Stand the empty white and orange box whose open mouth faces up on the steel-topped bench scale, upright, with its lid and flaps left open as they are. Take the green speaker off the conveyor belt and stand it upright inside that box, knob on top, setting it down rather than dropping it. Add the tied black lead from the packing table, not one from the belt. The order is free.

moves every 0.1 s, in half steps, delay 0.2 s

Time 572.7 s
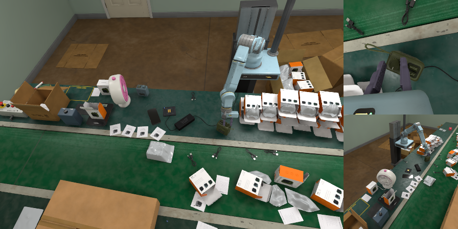C554 R559804435491585448401499517033e595703511

R500500500500500500467
hold
hold
hold
hold
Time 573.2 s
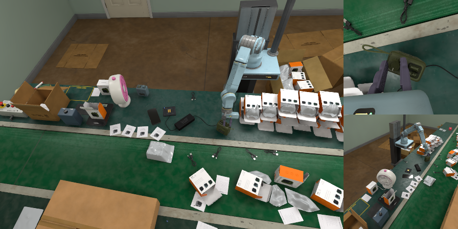C554 R559804435490585448402500518024e595703511

hold
hold
hold
R500482500
R499462502
R501444503499496502500
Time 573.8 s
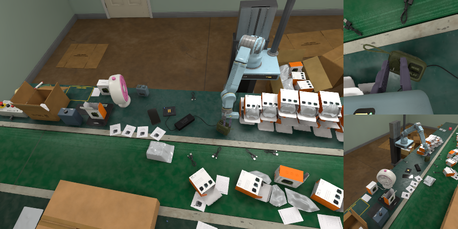C554 R559804435491585449402500518023e595702511

R499436506500494500500
R492430512500488500500
R487422518500480500500
R483418527500472500500
R480412535500466500500e477462553
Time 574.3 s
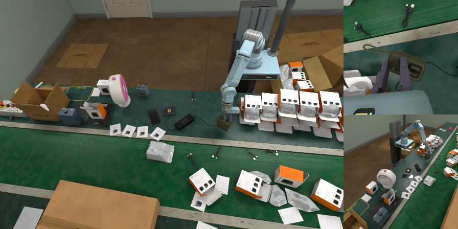C554 R558788437494585448401499511023e600693517

R478410538500464500500
R476408537500464500500
R480416533500466500500
R482428529500470500500
R485446522500478500500
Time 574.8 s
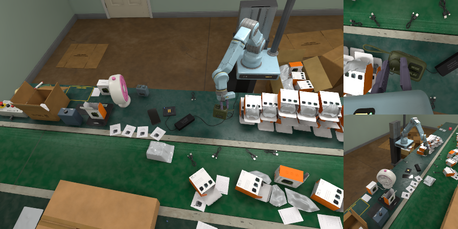C554 R552765446510585448402499480023e595685529

R491462516500484500500
R497482507
hold
hold
R500498500
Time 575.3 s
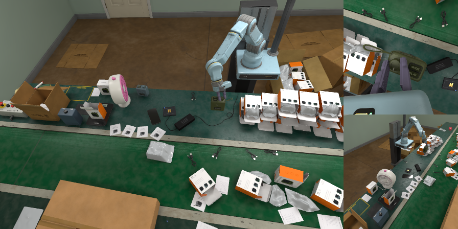C554 R550754450518585451406500465023e593684533

hold
B500499500
B500495500
B500490500
B500485500
B500481500
B500476500
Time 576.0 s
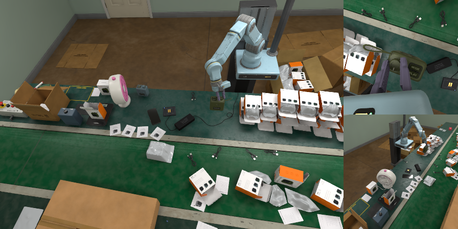C554 R547754451518585451406500465023e589684533

B499470500
B499466500
B500461500
B499458500
B499453500
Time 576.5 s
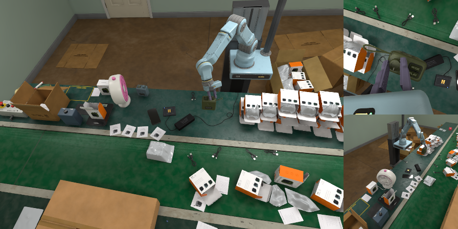C554 R532754453518585450406500465023e573684536

B499450500
B499446500
B499442500
B498439500
B499437500
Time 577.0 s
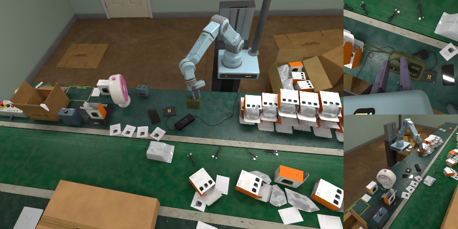C554 R505754458518585450406500465023e545684541

B499435500
B498433501
B499431501
B499429500
B498428500
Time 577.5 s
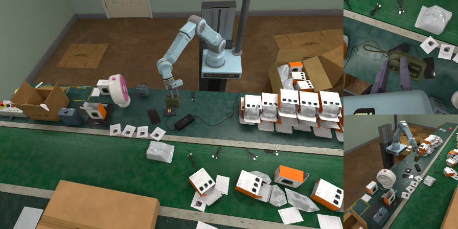C554 R471754464518585450406500465023e510684547

B498428500
B499427500
B499427500
B498427500
B498429500
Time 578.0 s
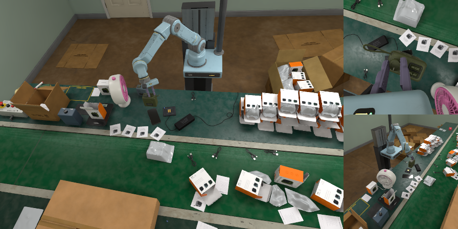C554 R432754470518585451406500465023e471684554

B499429500
B499431500
B498433500
B498435500
B499436500
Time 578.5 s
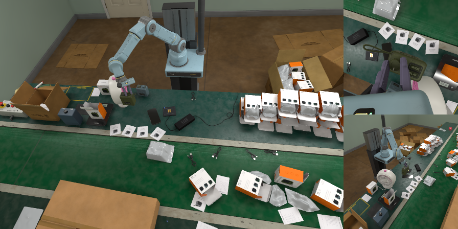C554 R394754477518585451406500465023e434684560

B499439500
B499443500
B499447500
B499450500
B499454500
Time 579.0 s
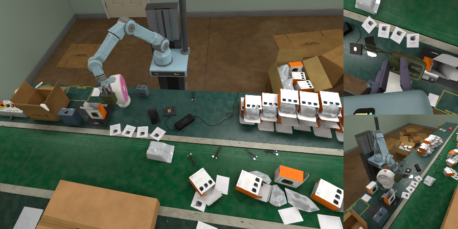C554 R361754483518585451406500465023e402684566

B499457500
B499461501
B499466501
B499471500
B500476500
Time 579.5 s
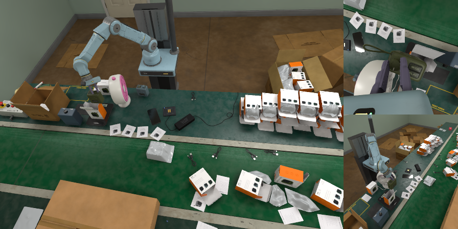C554 R338754487518585451406500465023e380684570

B500480500
B499485500
B500490500
hold
hold
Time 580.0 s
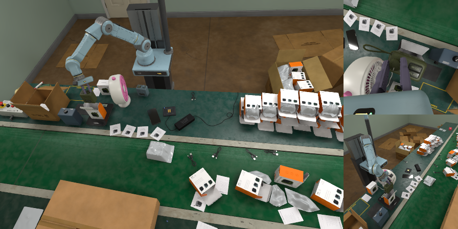C554 R327754489518585451406500465023e370684571

hold
hold
hold
hold
R496516498
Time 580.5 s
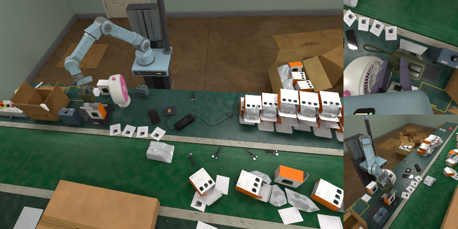C554 R327754489518585451406500465023e370684571

R493536497
R493550497
R495554497500502500500
R498550499
R499546502
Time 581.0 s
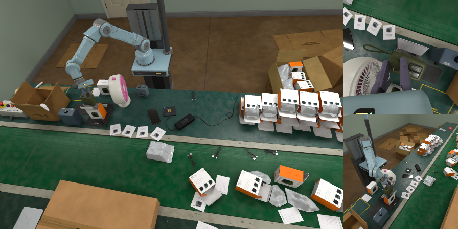C554 R326764488518585450406500465023e367687569

R499540502
R499540502
R498546499
R496552498
R496552498
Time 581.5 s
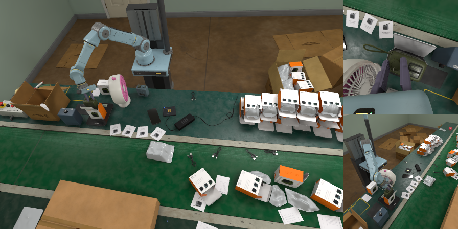C554 R326776488518585450406500466023e364692566

R497546501
R499534502
R500526500
R500520500
R500520500
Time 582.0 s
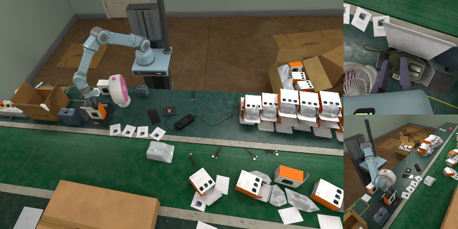C554 R325788488518585450406500466023e360697564

R500520500
R500518500
R500518500
R500520500
R500522500
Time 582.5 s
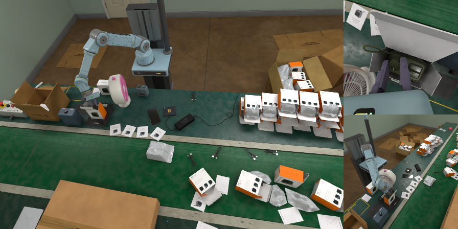C554 R325793488518585450406500466023e358700562

R499520502
R499518502
R499518502
R500512500
hold
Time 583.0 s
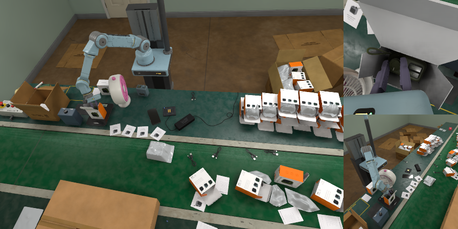C554 R325799488518585450406500466023e356703561

hold
hold
R500502500500500500510
R500502500500500500504
hold
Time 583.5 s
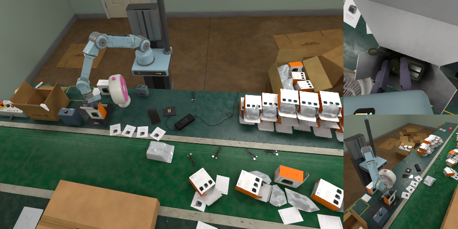C554 R325799488518585450406500466026e356703561

R498496499
R496490500
R496476505
R496464509
R496454514
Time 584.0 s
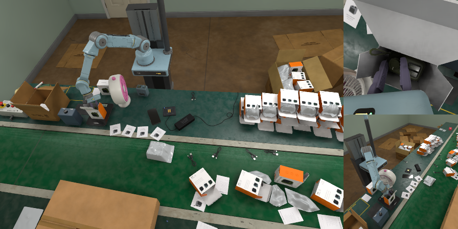C554 R324797488518585451406500466027e357702562

R495448515
R495434520500498500500e513464530
R500422520500496500500
R530426507500486500500
R563438487502472501500
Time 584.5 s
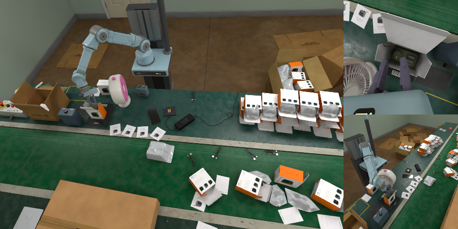C554 R323781493518585451406500465028e360693568

R587456474502462501500
R596470469502458501500
R601478467502458501500
R604480466502458501500
R605484474500456500500
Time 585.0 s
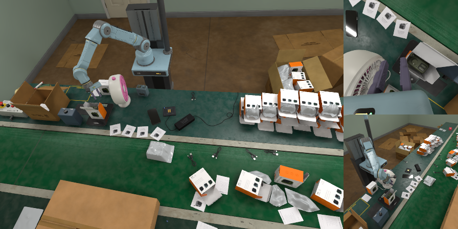C554 R345769487533586460423499436027e370687567

R608490481500456500500
R605498491502456501500
R609504498502456501500
R608512506500458500500e521498488
R604518513500458500500
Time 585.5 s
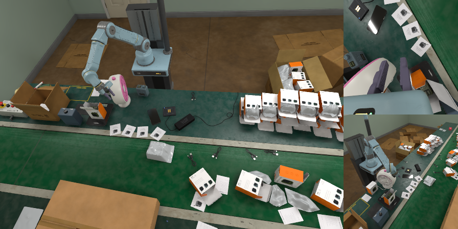C554 R374767482545586477456499410027e378686562

R602524518499458502500
R602528523499460502500
R600528526500462500500
R599530528502462501500
R599532528501460503500
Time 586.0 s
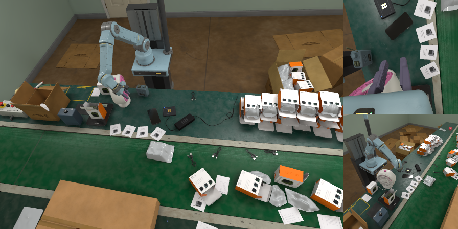C554 R402774488550587495492498400027e385686559

R599530528499460502500
R598530526499462502500
R597530527500462500500
R599532528500460500500e535518472
R597532527499460502500e538520471
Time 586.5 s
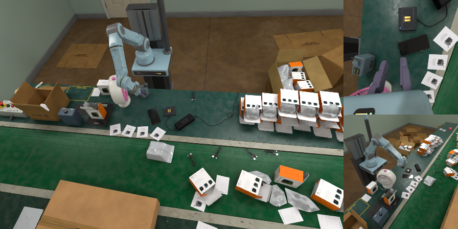C554 R429782495547587512529498404027e395688553

R598530526499462502500
R597530527499462502500
R597530527499460502500
R596530527499462502500
R597530525500462500500
